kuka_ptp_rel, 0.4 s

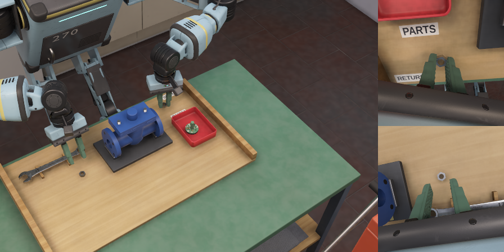R joints 113 53 -88 118 -114 80 64, 529 -231 80, 39 2 -92, 4 -100 0, 30. L joints 117 35 -95 112 -93 85 60, 452 130 42, 0 0 -100, -30 -95 0, 16. Torso joints 395. Base. Camera 1468 -558 1341, -52 41 -75, 57 82 5

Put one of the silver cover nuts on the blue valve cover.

L: PTP_REL {A1 1.04, A2 0.08, A3 0.96, A4 0.23, A5 1.37, A6 1.13, A7 0.04}
L: GRIP(0.0)
